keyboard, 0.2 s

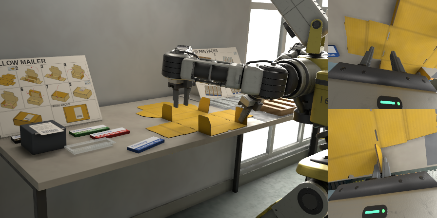R 357 448 1544, -27 91 32, 76 -1 65, 2. L 84 374 1483, 0 100 3, 76 -2 65, 46. Base. Camera 474, 1 26 97, 100 -4 0

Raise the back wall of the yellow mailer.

R> x2 L> a25 f2 w37 j1
